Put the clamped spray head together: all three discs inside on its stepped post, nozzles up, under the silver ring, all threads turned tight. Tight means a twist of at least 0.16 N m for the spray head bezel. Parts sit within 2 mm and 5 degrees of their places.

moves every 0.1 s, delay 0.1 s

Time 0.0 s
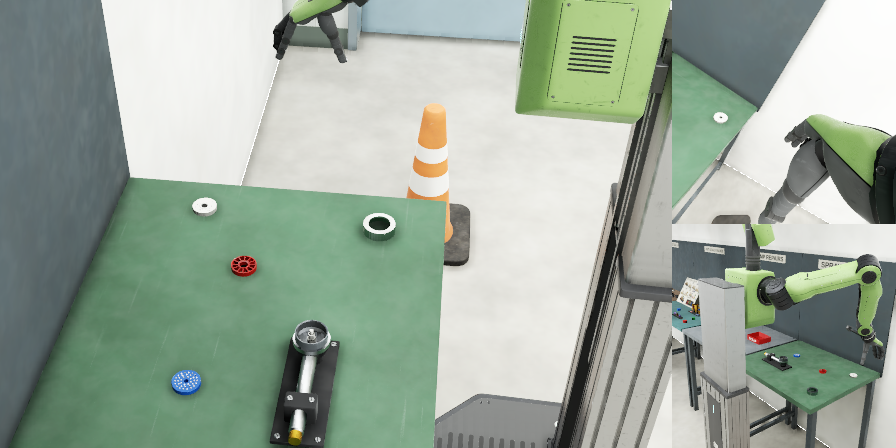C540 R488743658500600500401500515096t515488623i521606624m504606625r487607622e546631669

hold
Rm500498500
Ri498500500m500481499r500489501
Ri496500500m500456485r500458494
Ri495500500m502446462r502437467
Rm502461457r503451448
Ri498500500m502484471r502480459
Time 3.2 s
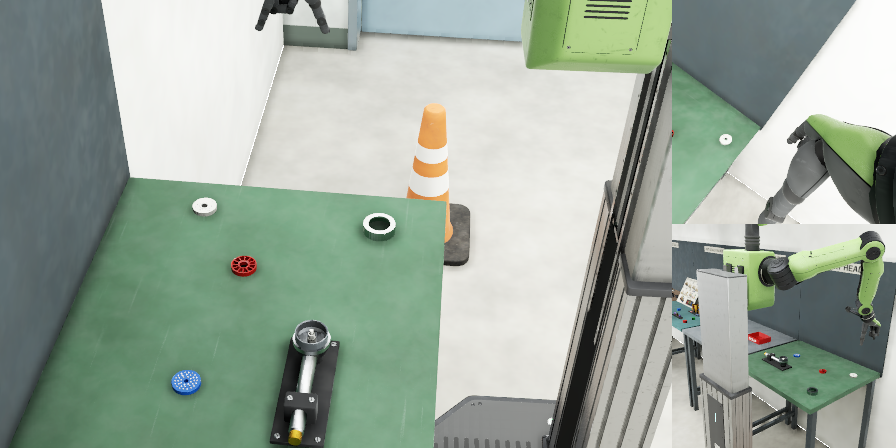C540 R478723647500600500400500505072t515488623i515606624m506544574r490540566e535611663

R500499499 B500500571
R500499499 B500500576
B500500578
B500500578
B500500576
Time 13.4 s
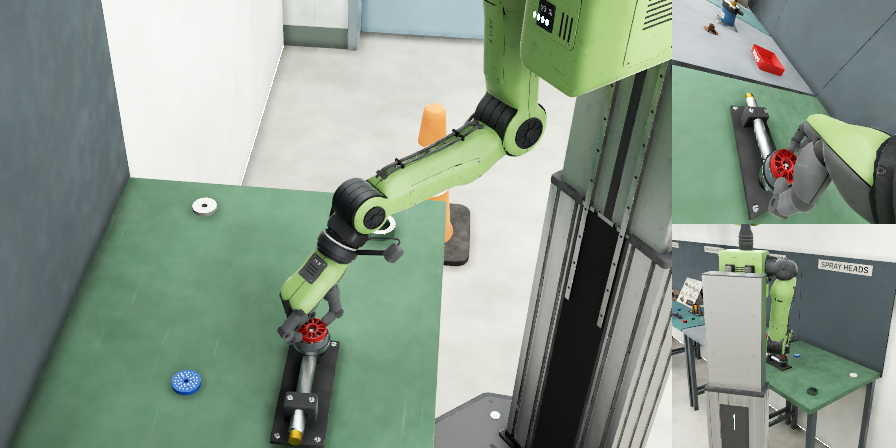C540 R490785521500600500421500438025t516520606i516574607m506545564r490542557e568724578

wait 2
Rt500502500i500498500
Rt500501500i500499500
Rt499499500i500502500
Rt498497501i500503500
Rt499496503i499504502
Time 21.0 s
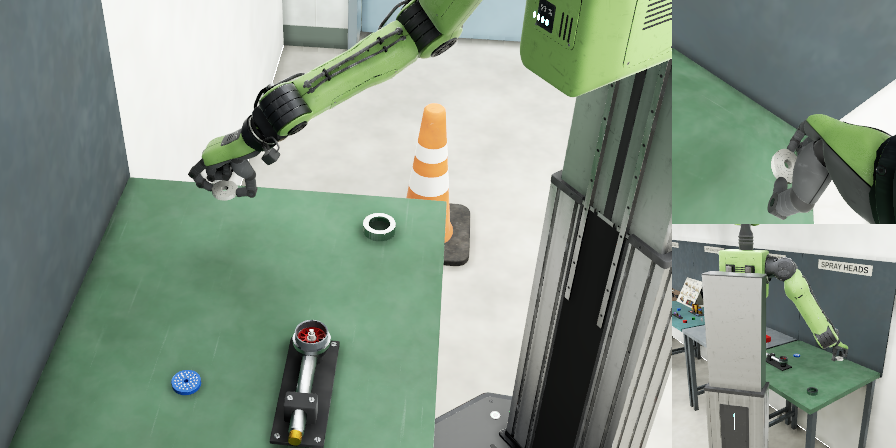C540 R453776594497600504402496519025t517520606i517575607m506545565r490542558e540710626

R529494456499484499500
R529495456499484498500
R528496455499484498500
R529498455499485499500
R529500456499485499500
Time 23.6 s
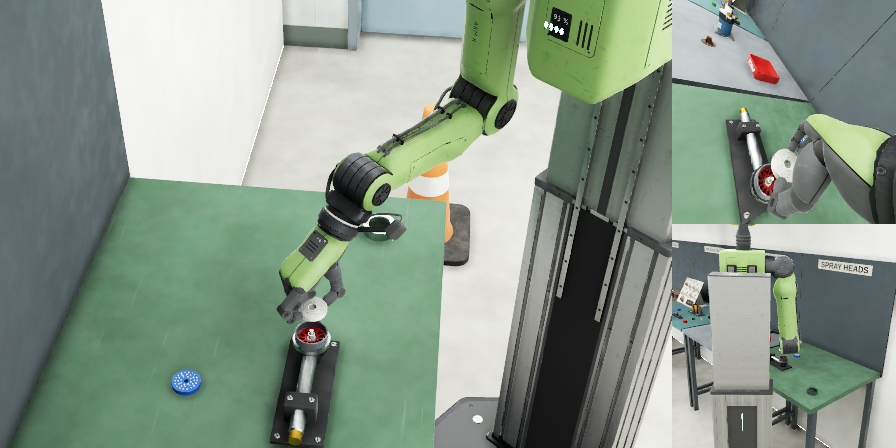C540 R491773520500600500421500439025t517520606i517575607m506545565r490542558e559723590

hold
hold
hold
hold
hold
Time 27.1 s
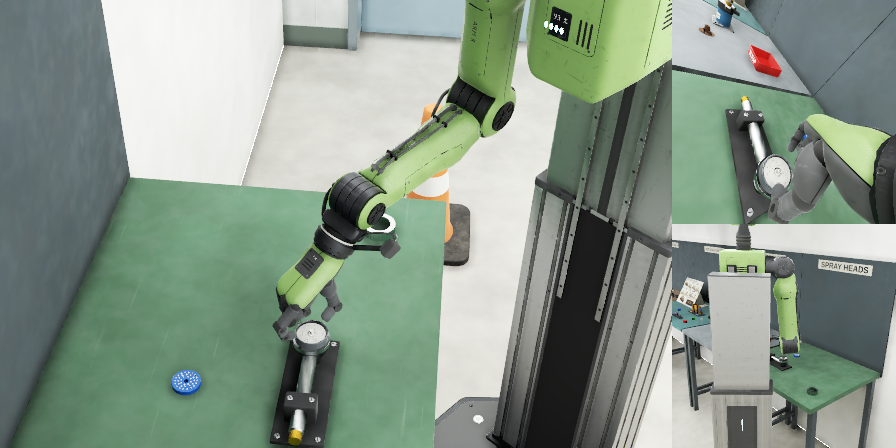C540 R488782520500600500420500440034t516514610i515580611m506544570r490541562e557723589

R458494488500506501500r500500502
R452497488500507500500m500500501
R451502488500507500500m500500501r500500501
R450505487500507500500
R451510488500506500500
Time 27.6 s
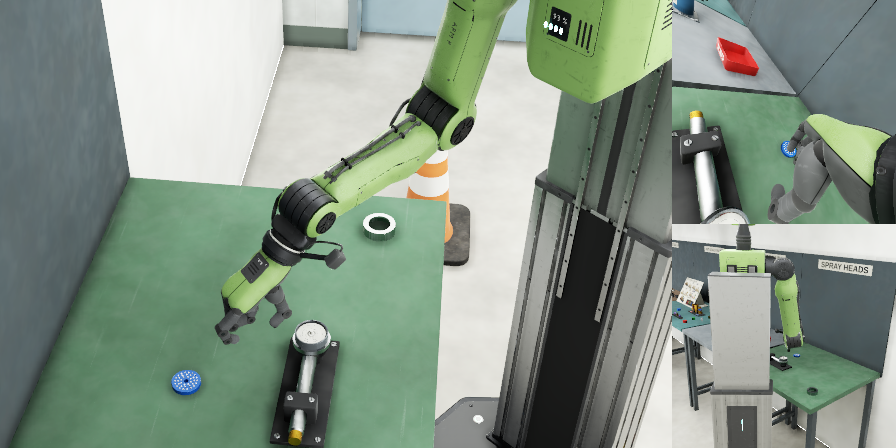C540 R466780514499600500414499449034t516513610i515580611m506543574r490540565e539723579

R452516489500506500500
R460519491500504500500
R472519494500503500500
R484517497
R492512499
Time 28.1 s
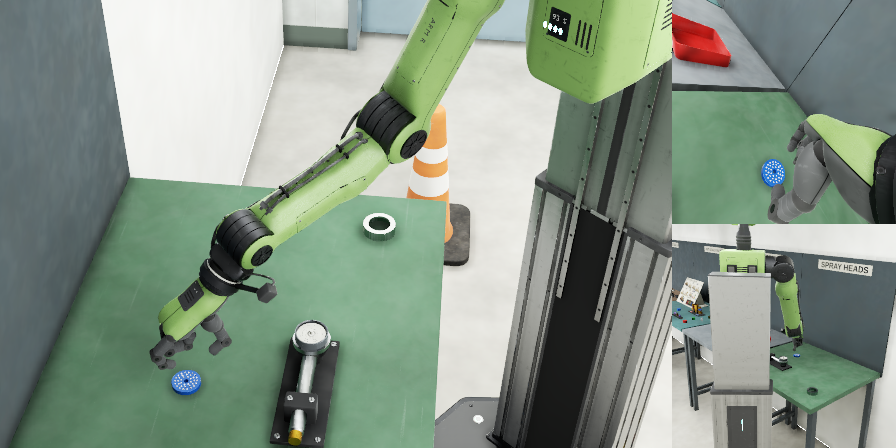C540 R444788508500600500410500457034t516513610i515580611m506543574r490540566e520717564

R496506500
R499502501
hold
hold
hold
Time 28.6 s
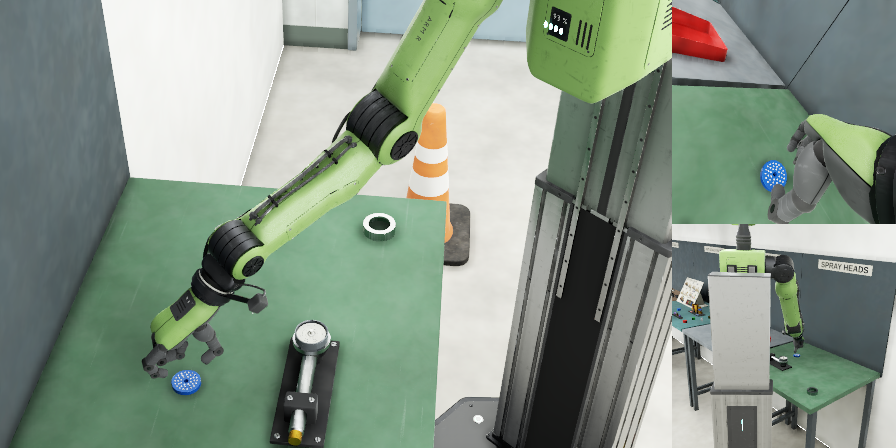C540 R442792508500600500410500457034t516513610i515580611m506543574r490540566e518716561

hold
R500507501500500500500
R500515501
R500518500500499500500
R500517500
R500514500
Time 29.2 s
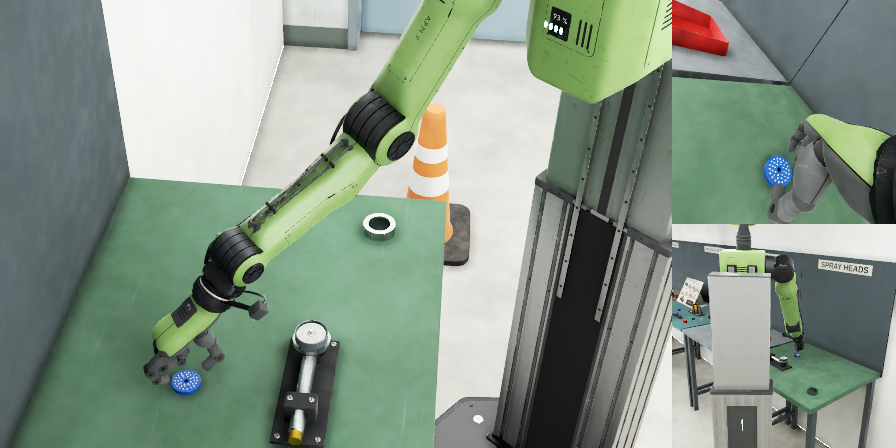C540 R442797508500600500410500457034t516513610i515580611m506543574r490540566e516714558

R501510501
R500506500
R501504500
R501504500i500501500
hold
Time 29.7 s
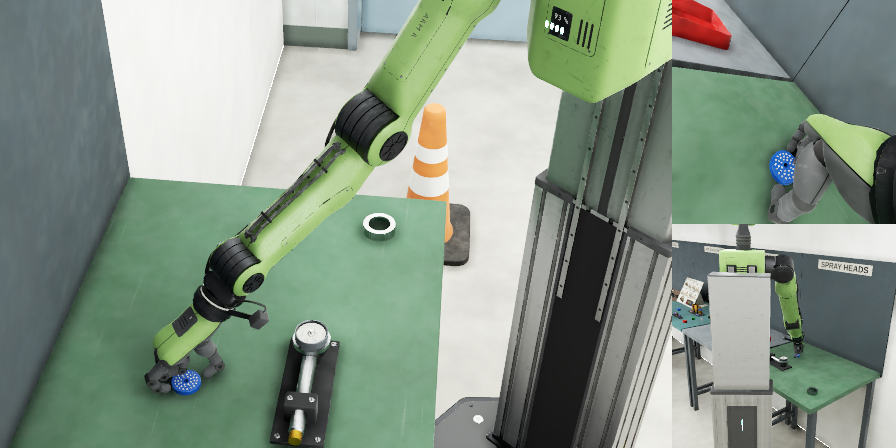C540 R442801508500600500410500456034t515513610i515580611m506543574r490540566e513712555

hold
R501504501t501504497i501497497
Rt502511497i502489497
Rt500503500i500497499m500500499
Rt500504499i500497499m500500497r500500497
Ri500498498
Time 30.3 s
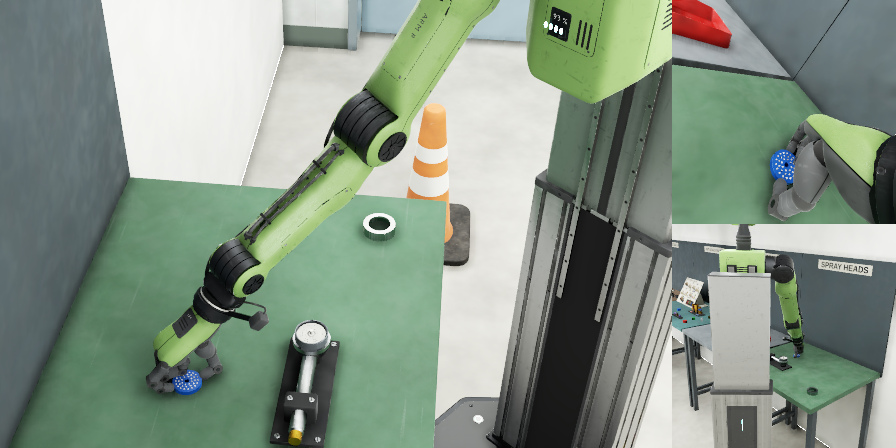C540 R442802508500600500410500456026t516518607i516574608m506543574r490540566e513712555

R501497500i501495498m500500497r500500497
R500492500t501504499m500500497r500500497
R500486500m500500497
R502482500t500504499m500500497r500500497
R504475501
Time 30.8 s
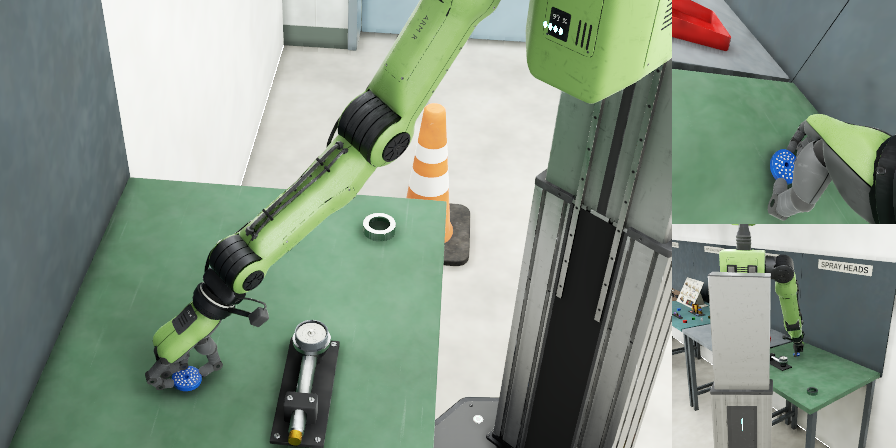C540 R442799508500600500410500456025t517519607i517574607m506544569r490540561e515714557

R509468502500500501500m500500497r500501498
R518463504500499501500
R527463507500498501500
R536467509500497501500m500501499r500501499
R543473510500496500500
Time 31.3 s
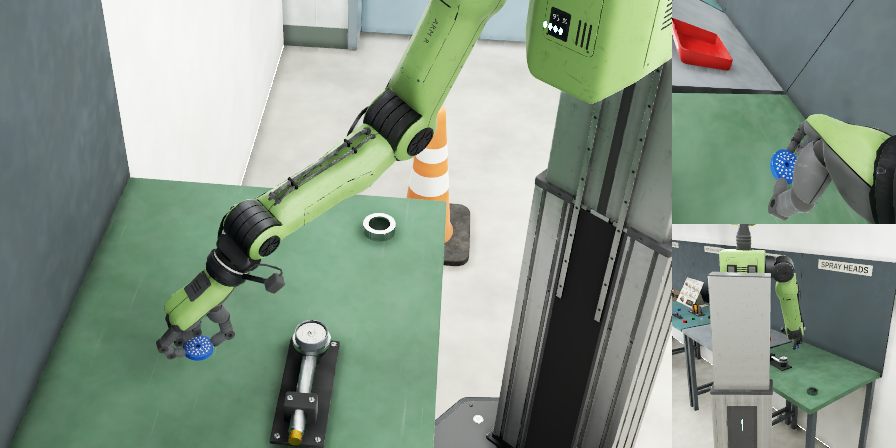C540 R449782510498600500411499455025t516519607i517574607m506544565r490541558e526720570

R547480510500495500500
R550487510500494499500
R552493511500493499500
R550497511500493499500
R543501509500493499500
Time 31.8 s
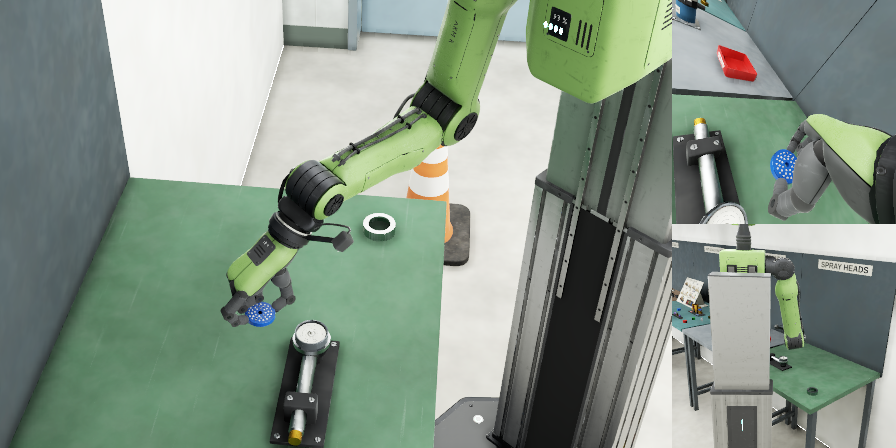C540 R474772517498600500415499447025t516519607i517574607m506545565r490542557e545724585

R534503507500495499500
R523503504500497499500
R515503502500498499500
R507502500
hold
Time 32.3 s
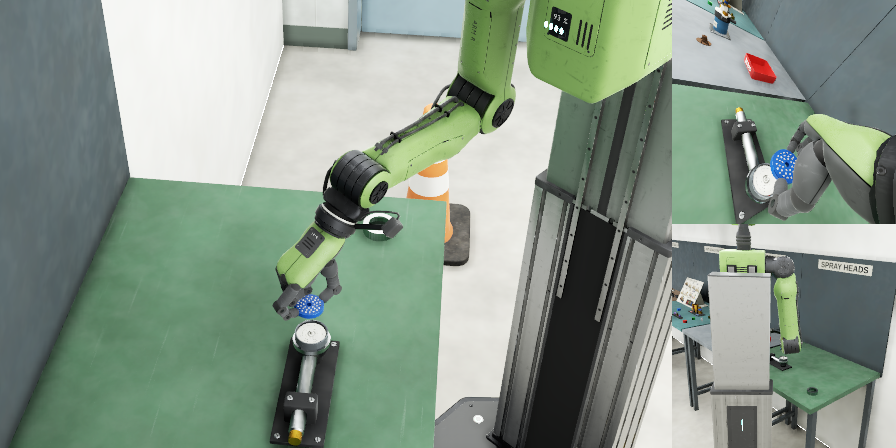C540 R490772521500600500420499440025t516519607i517574607m506545565r490542557e558723591

hold
hold
hold
R501508500
R500516501500499500500
R500520501
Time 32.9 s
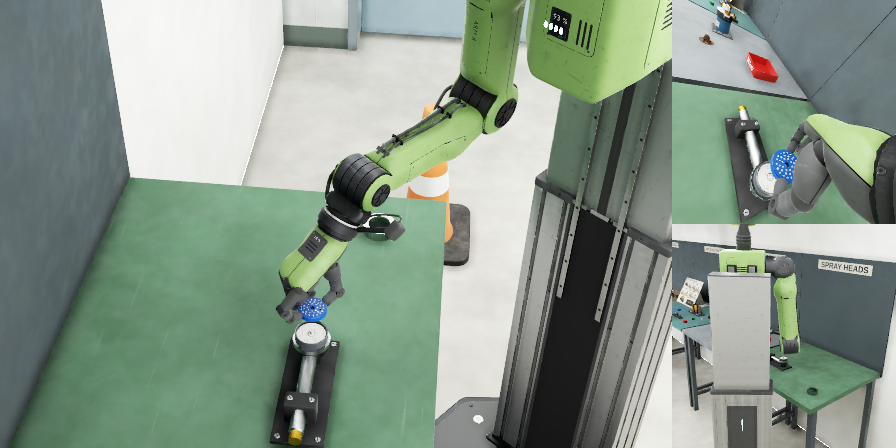C540 R491775521500600500420500440025t516519607i517574607m506545565r490542557e559723591

R500520500
R500517500
R499513500
R500509500
R500506500501499500500
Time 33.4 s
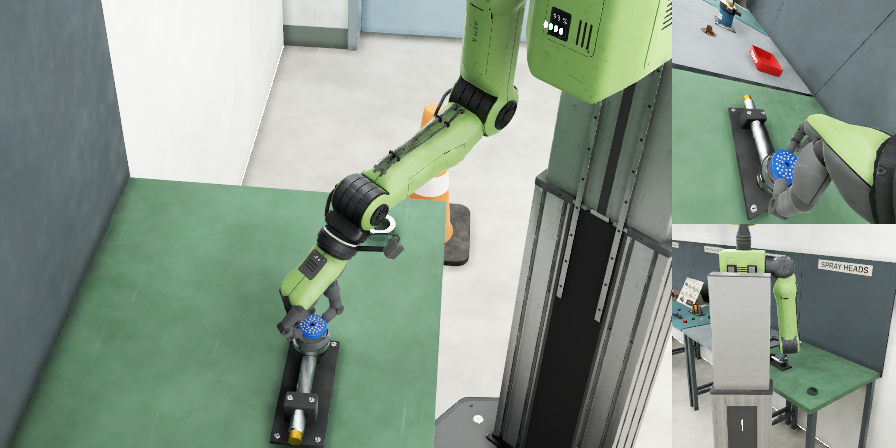C540 R490784521500600500421500439025t516519607i517574607m506545565r490542557e559723589

R500504500
R500503500500500500500
hold
hold
hold
Rt501502500i500498500
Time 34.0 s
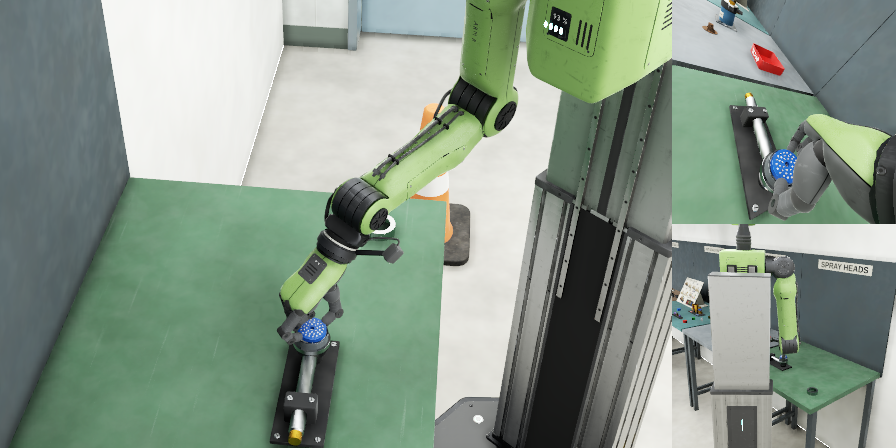C540 R490785521500600500421500439025t516519607i517574607m506545565r490542557e559723589

Rt501500500i500499500
Rt499498500i500501500
Rt498497501i500503500
Rt499496503i499504502
Rt500495503i499505504m500499502r500499502
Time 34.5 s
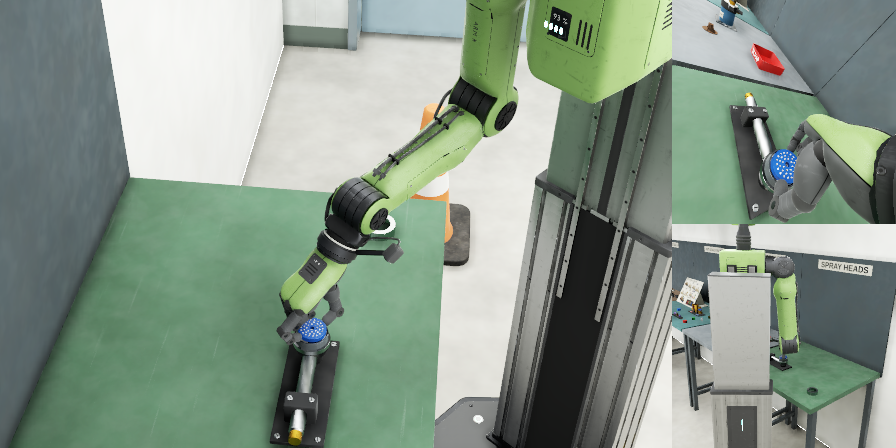C540 R490785521500600500421500439028t515518607i516577607m506545565r490542557e559723589

Rt500496503m500499505r500499505
Rm500499507r500499506
R500497500m500500506r500499505
R500493500m500500504r500499503
R502491504r500500502
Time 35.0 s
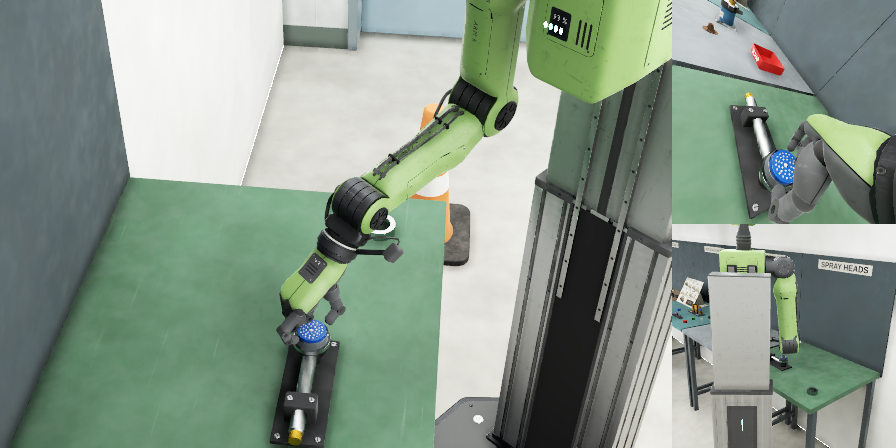C540 R491785521500600500421500439035t515513611i515581611m506543572r490540564e559723589

R504490511500501500500m500500501
R508491522500502501500m500500501r500500501
R512492532499503501500
R515494539
R517495544500501501500
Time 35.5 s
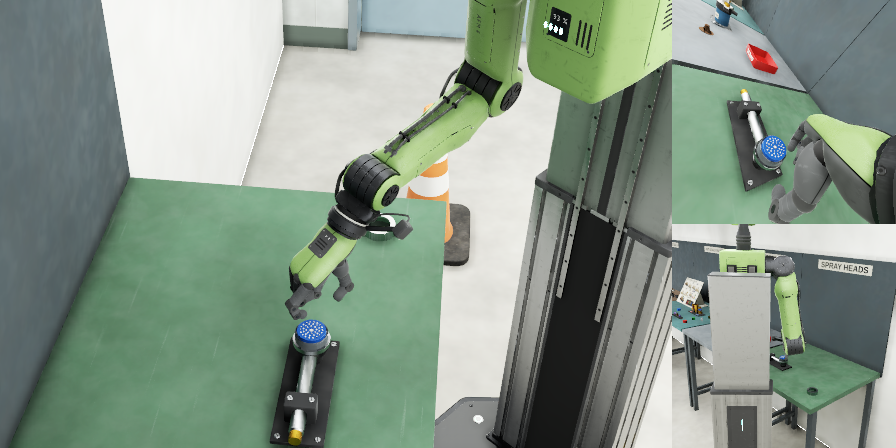C540 R495780532499600499419499441034t515513611i515581611m506543574r490540566e562720599

R517496546500500501500
R517498546500498501500
R518499546500496501500
R518500546500493501500
R517501546500491501500
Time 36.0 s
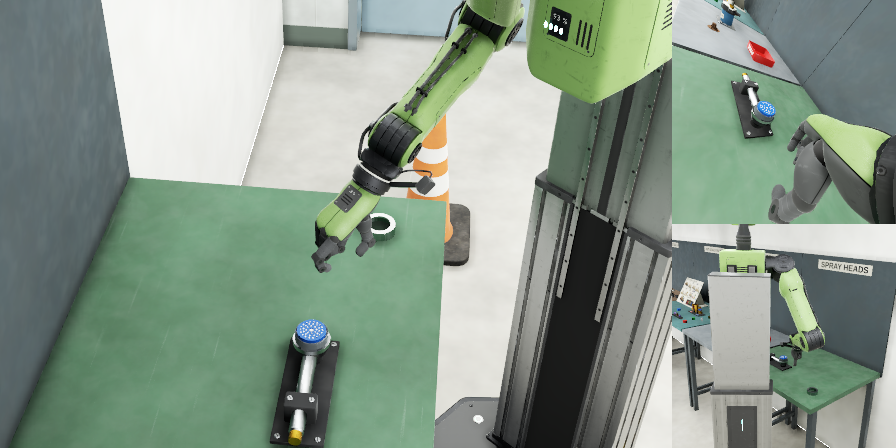C540 R504779556497600499421497438034t515513611i515581611m506543574r490540566e564706625

R517503547500488500500
R517505546501487499500
R517506546501486499500
R517507545501486498500
R517509545501488498500
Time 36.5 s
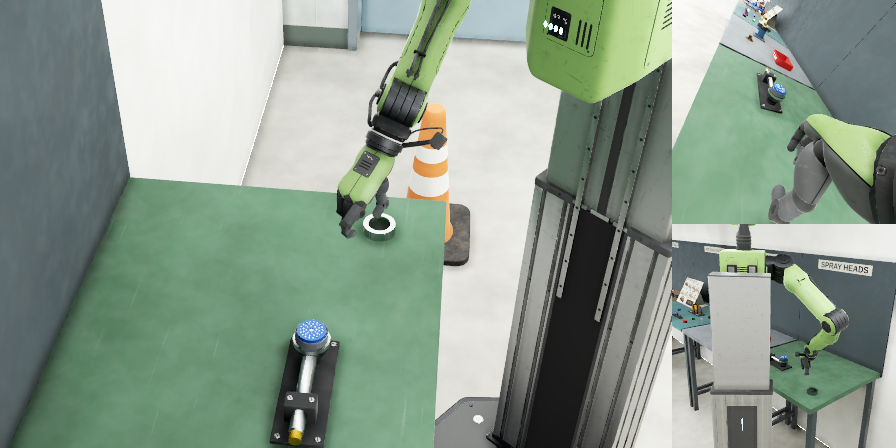C540 R513781581498600499438498422034t515513611i515581611m506543574r490540566e556684645

R515511540501492499500
R512512532500497499500
R509511523500501499500
R506509514501502499500
R503506507501502500500
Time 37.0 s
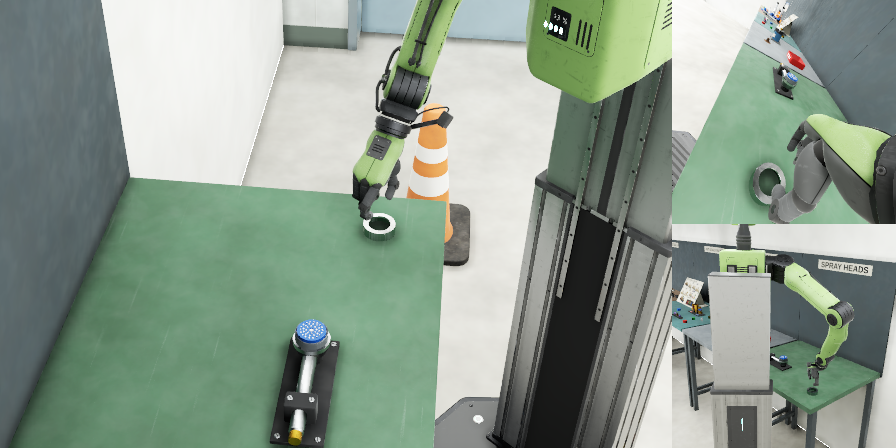C540 R520787599500600500445500417034t515513611i515581611m506543574r490540566e554676649

hold
hold
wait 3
Ri500501502
Rt501496506i499506508
Rt503488512i499515513
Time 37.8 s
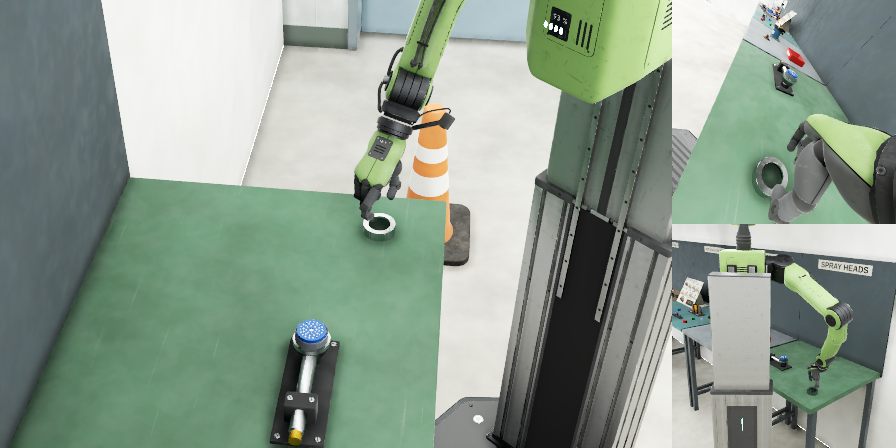C540 R520788600500600500444500417035t515513611i515582613m506543574r490540566e556677649

Rt501480512i500520510
Rt498481505i501515503
Rt499488500i501507499
Rt499495499
hold
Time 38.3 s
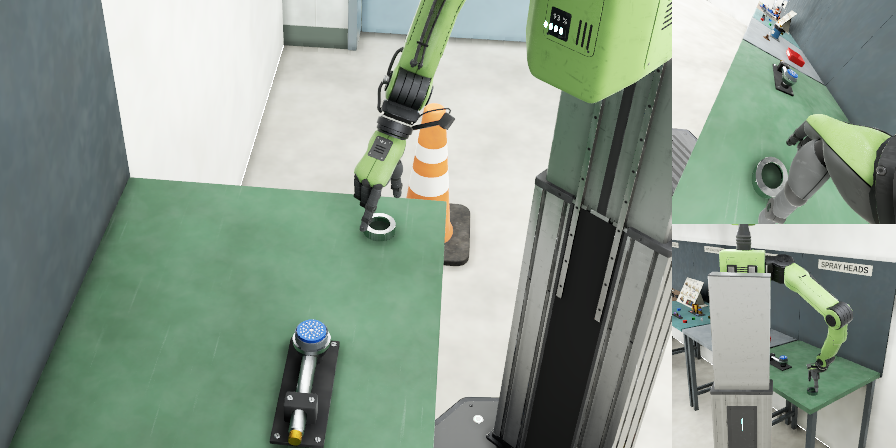C540 R520788600500600500444500417069t515489623i515603625m506543574r490540566e556677649

hold
R500506500500503500500t500508502i500491501
R500512500500507500500t500511502i500489501
R501515499500508500500t500508501
R501515500500507500500i500500499
R500512500500505500500t500502499i500500499
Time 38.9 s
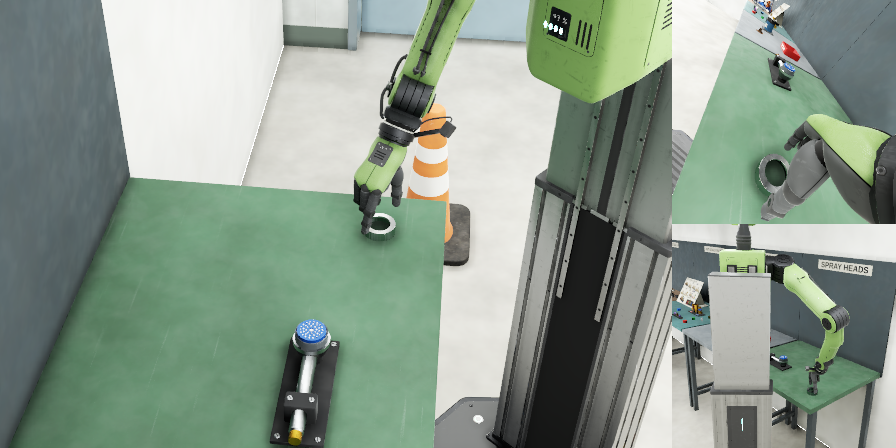C540 R520792600500600500437500422055t515498625i515591626m506543574r490540566e559681647

R500509500500504500500t500503500
R500506500t500501500i500501500
R500504500500502500500t500506500i500495500m500500499r500500499
Rt500502500i500499500m500501500r500500501
Rt500503500i500497500r500500499
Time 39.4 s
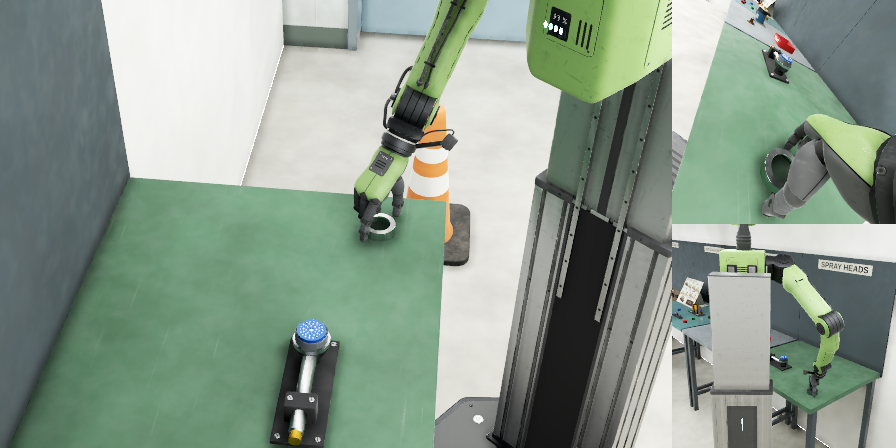C540 R520796600500600500432500426051t515501625i515591626m506543574r490540566e562686644

Rt500499500i500503500m500500501r500500501
hold
Rt500503500i500497500
Rt500511500i500490500
Rt500511500i500490500
Rt500510500i500490500
Rt500502500i500497500m500500499r500500499
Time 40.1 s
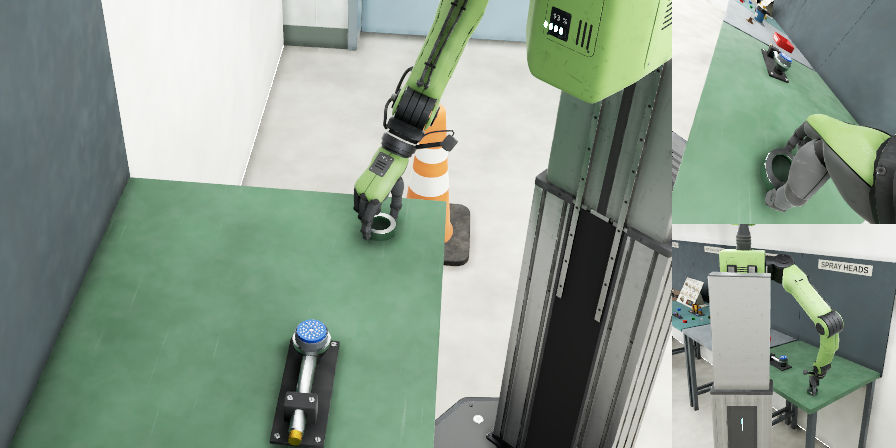C540 R520797600500600500432500427037t515511625i515583626m506544575r490540567e562686644

Rt501507499i501492499m500500497r500500497
Rt501513498i501487498
Rm500500497r500500497
R500499499t500516498i501485498m500500497r500500497
R500496499500498500500m500500497r500500497
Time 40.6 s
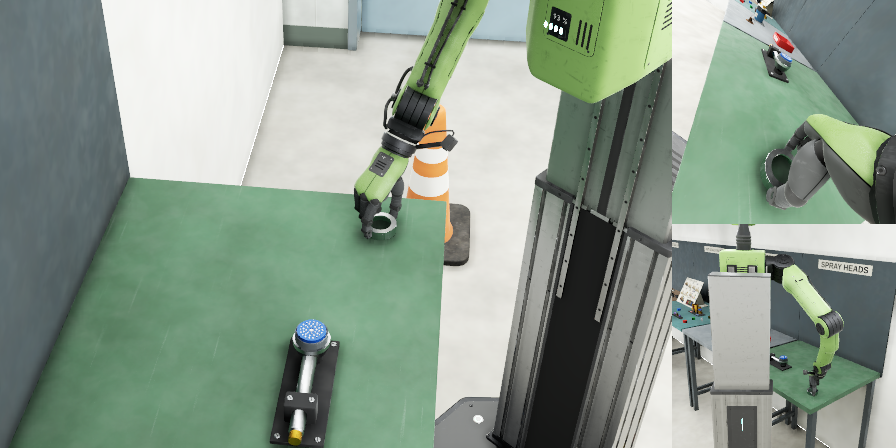C540 R520796600500600500432500427035t516513624i515580625m506544571r490540563e562686644

R500491500500496500500m500500497r500500497
R500486499500494500500m500500497r500500497
R499482498500492500500
R497476493500489500500m500500497r500501498
R495470487501486500500
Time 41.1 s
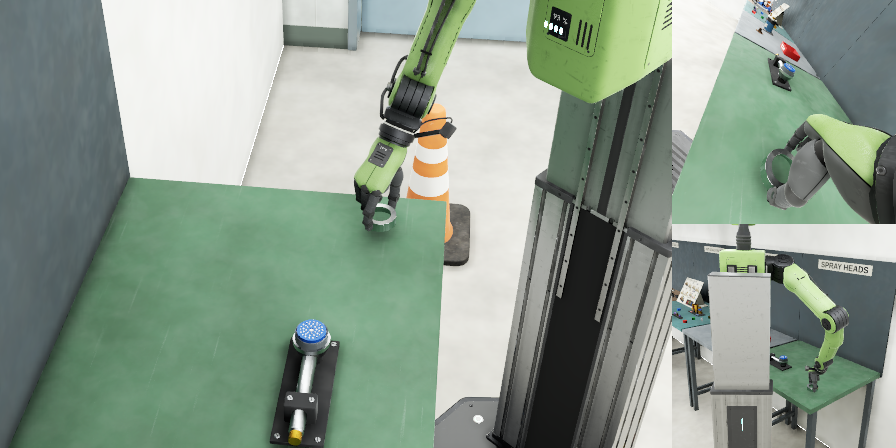C540 R520790599500600500440500420034t515513624i515580625m506544566r490540558e559681647

R491467475501487500500
R487468465500490501500m500501498r500501499
R485473457500499501500
R485478456500508502500
R486483459500514502500r500501499
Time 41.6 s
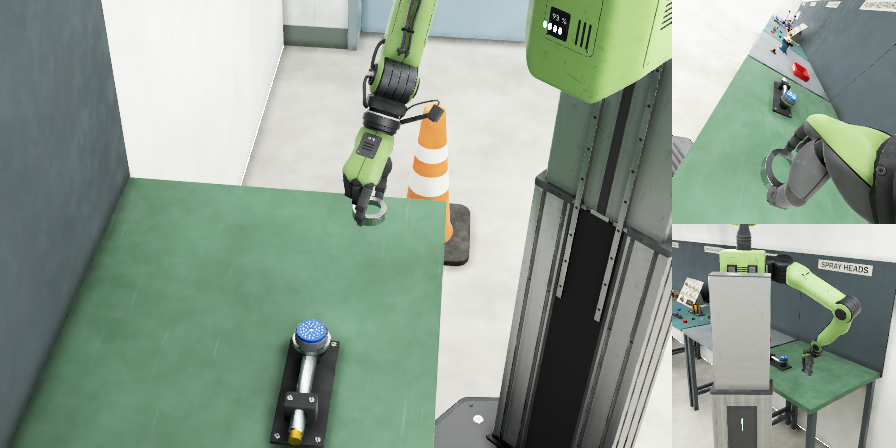C540 R513774583499600501451501413035t515513624i515580625m506545563r490542557e544672651

R487488463499517502500
R487491464499518502500
R485493462499518501500
R483494456499517501500
R482496451499514500500
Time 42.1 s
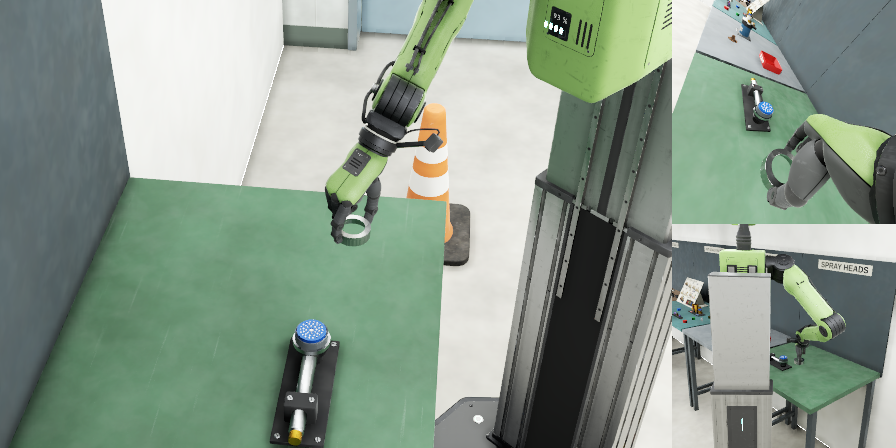C540 R506768562496600501426498432035t515513624i515580625m506545563r490543556e555690642

R481497448499510500500
R480498448499506499500
R480499449
R481501451500500498500
R484502457500498498500
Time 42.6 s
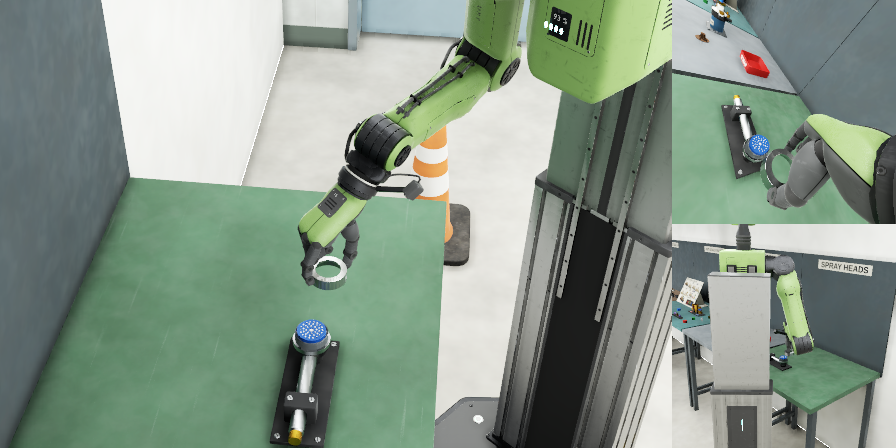C540 R496767535498600500418498442035t515513624i515580625m506545563r490543556e562716611

R488502466
R492502477500498499500
R495501486
R498501494
hold
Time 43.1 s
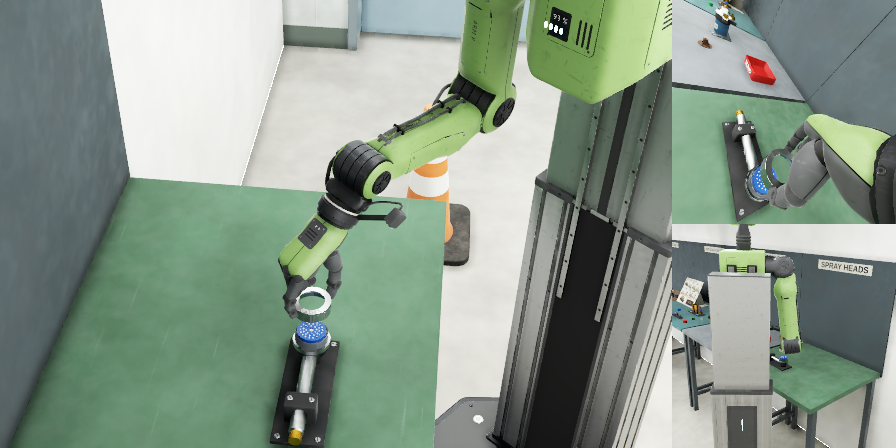C540 R490768521500600500420501440035t515513624i515580625m506545563r490543556e558723591

hold
hold
hold
R500507500500499501500
R500515500
R500520500
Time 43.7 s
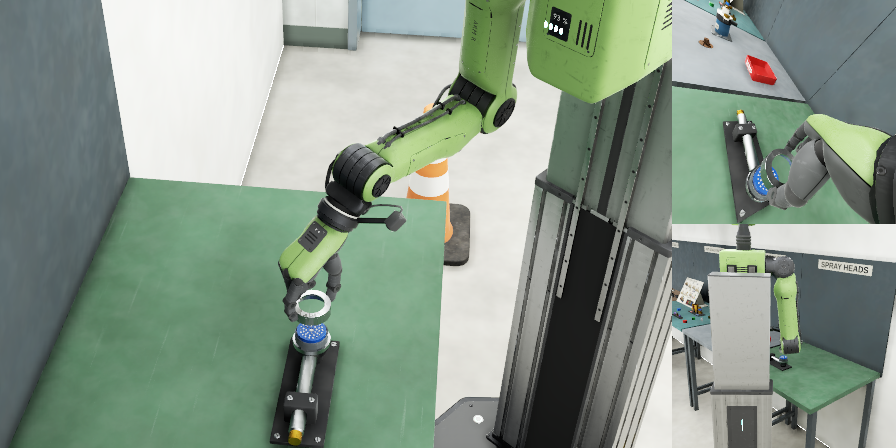C540 R491770521500600500420500439035t515513624i515580625m506545563r490543556e558723591

R500520500500500500500
R500516500
R500512500
R500508500500500500500
R500506500
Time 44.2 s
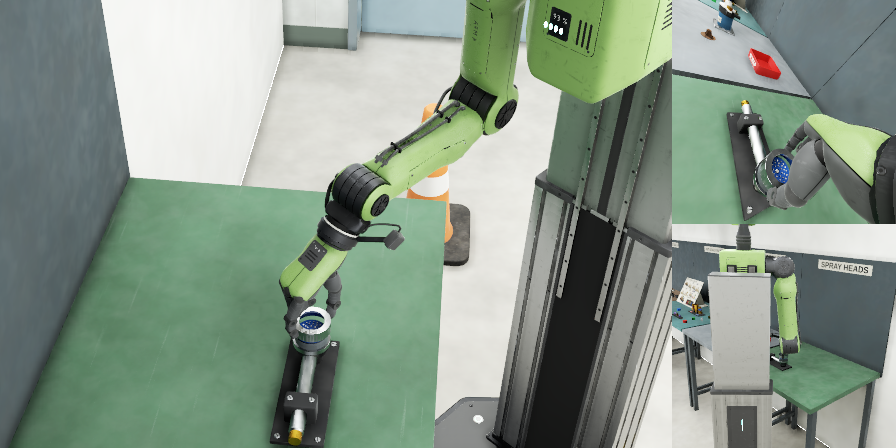C540 R491779521500600500421500439035t515513624i515580625m506545563r490543556e559723590

R500504500
R500503500
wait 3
Ri501486498m500500501
Rt500501500i500499500m500500502r500500502
Rt500495500i501505500r500499502
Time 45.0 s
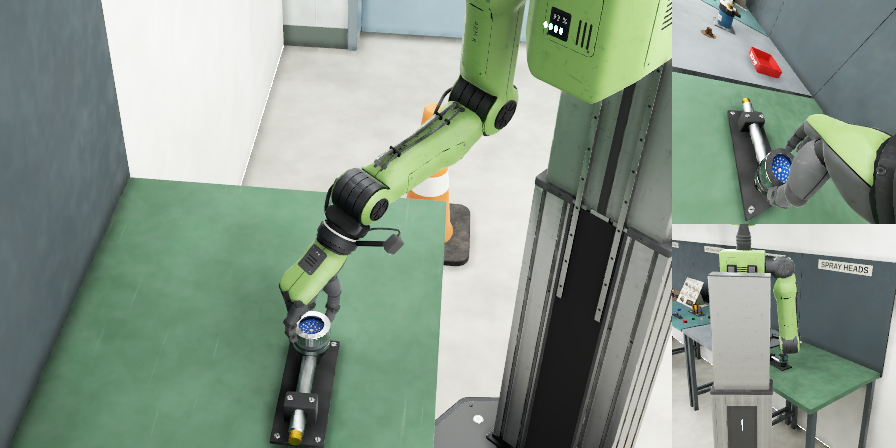C540 R490781521500600500421500439035t515514624i515581625m506545563r490543556e559723590

Rt495496500i506504500m500500502r500499503
Rt486499500i514500500m500500502
Rt479505500i519494500m500500503r500500502
Rt481509499i518491500
Rt491511499i509491500r500500501
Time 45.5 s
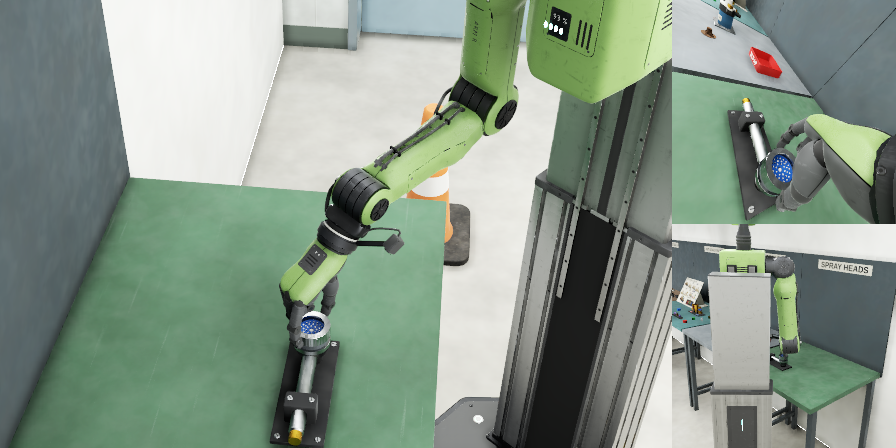C540 R491781521500600500421500439036t497512625i533581625m506545567r490542560e559723590

Rt502514500i498488499m500500501r500500501
Rt509516501i492485498
Rt513512502i491486498
Rt513511502m500500501r500500501
Ri492487498
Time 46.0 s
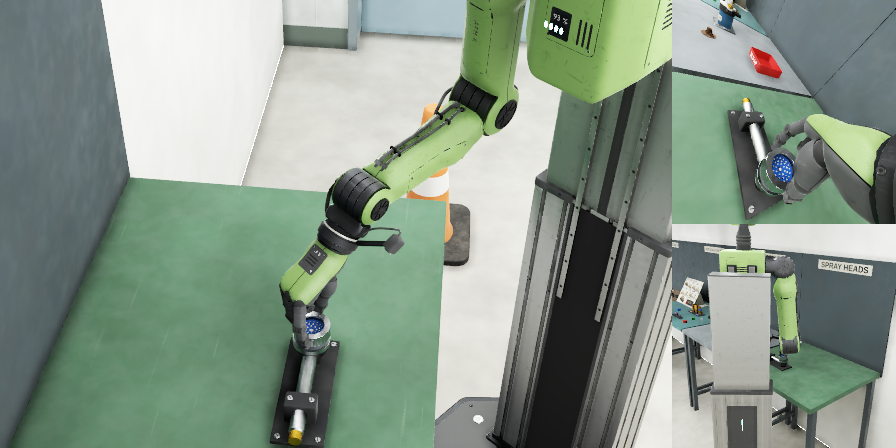C540 R491781521500600500421500439024t494520624i536574625m506545569r490542561e559723590

Rt512512500
R500500499i492487497
Rt511513499
Rt511513499i492487497
Rt511513500
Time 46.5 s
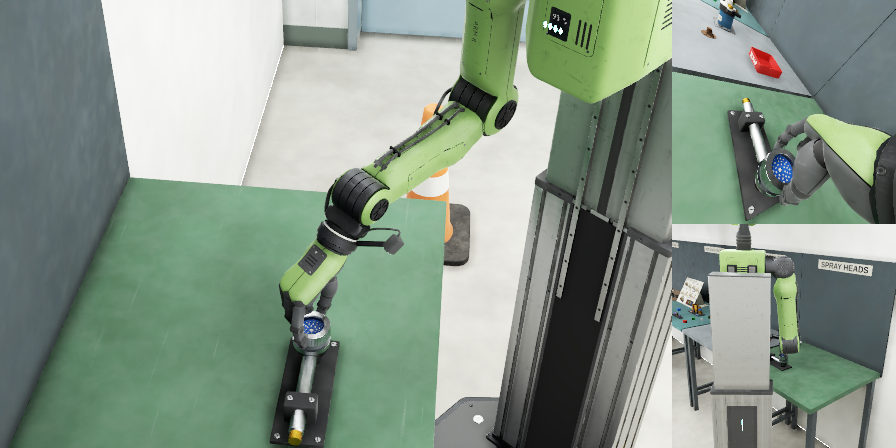C540 R490781521500600500421500439028t498518624i532576625m506545569r490542562e559723590

Rt511514500i494487498
Rt506517498i495485497
Rt503511499i497490498
Rt499501500i501500500
Rt497496500i503504500
Rt500496500i500505500
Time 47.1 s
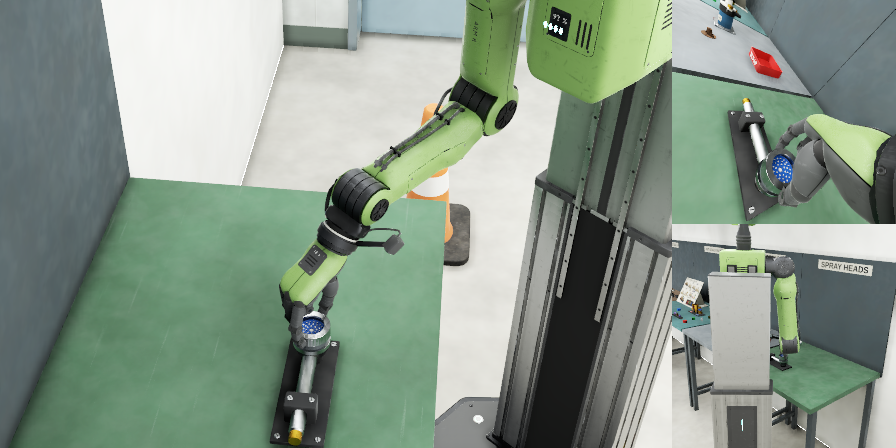C540 R491781521500600500421500439030t499516624i530578625m506545569r490542562e559723590

Rt506495500i494505500
Rt513495500i488505500
Rt514496500i486503500
Rt498501500i501499500
Rt502500500i498499500m500499503r500499502
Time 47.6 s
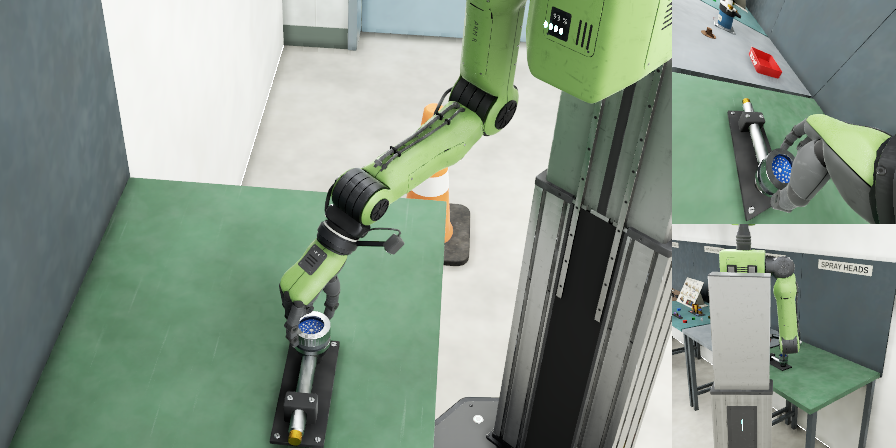C540 R491781521500600500421500439041t510509625i520586625m506545569r490542562e559723590

Rt505499500i496500500m500499505r500499504
Rt508496500i494503500r500499504
R502501506t504494500i497505500
R506503515501500501500
R507503528502500502500
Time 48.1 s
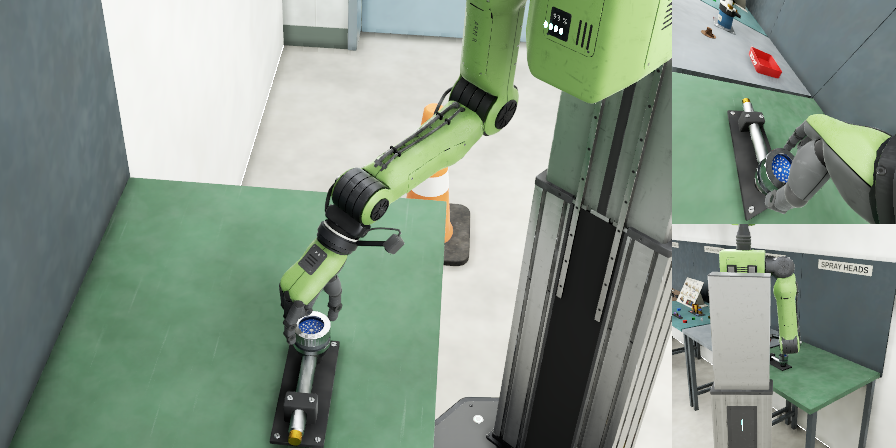C540 R491781521500600500421500439044t515506625i516588626m506544574r490541566e559723590

R506502541503500503500
R513502541502499502500i500493501
R524501527501498500500i501492501
R530499502499498498500i500498500
R531499476497498497500
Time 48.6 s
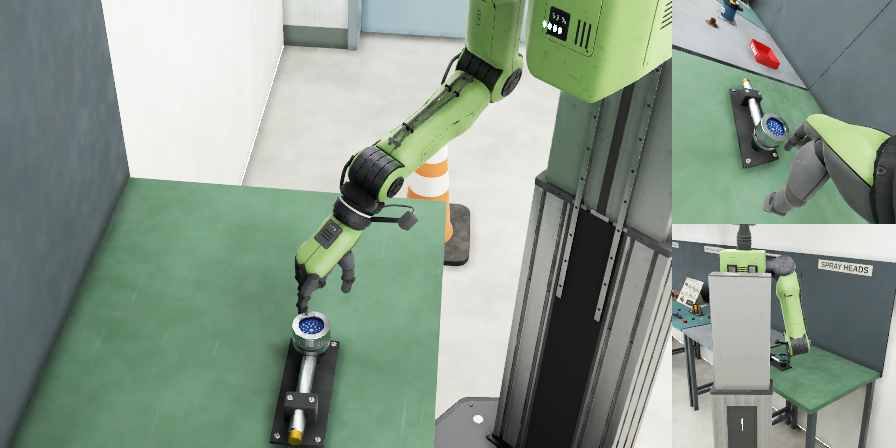C540 R497782538497600503422499438048t515504625i515590625m506544574r490541566e564717606

R521500459496498496500i500501500
R508501451496498496500
R490501456i501510500
R476501472500500499500i500509499
R470500497502502501500i500502500
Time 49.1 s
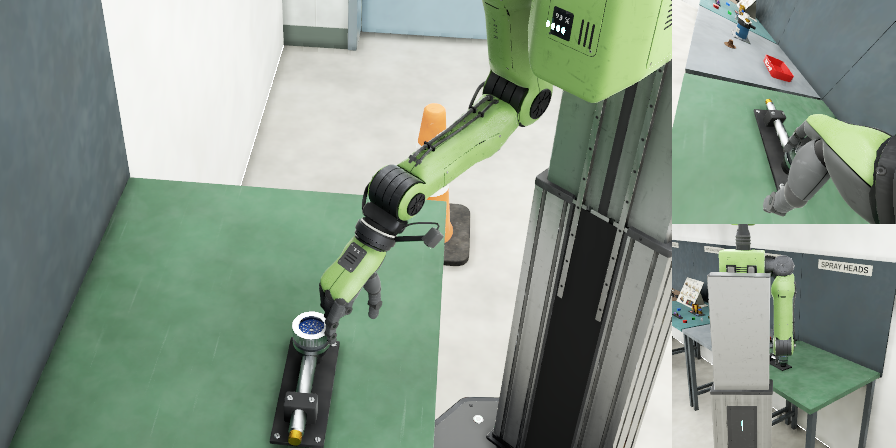C540 R505782520502600497424500436048t515504625i515590626m506544574r490541566e571721591

R471499522503503503500i500499500
R480499539503503504500
R493500549504502504500i499495500
R509500544i499489501
R524499529500498501500i500488502
